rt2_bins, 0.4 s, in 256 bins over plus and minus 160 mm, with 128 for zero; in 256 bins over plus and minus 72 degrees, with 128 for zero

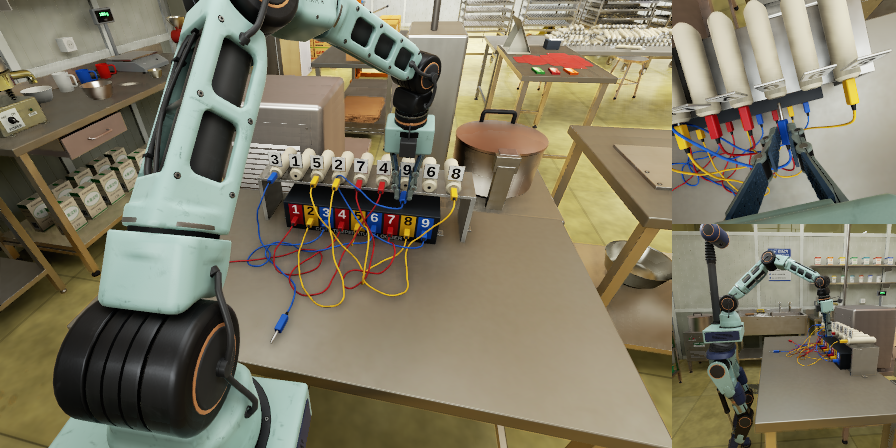R 596 -230 1038, 16 -2 -99, -6 -100 1, 15. Base. Camera -110 -181 1465, 79 13 -60, 14 -99 -3

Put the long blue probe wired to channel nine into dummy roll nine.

0 138 128 128 128 128 129 255 128 128 128
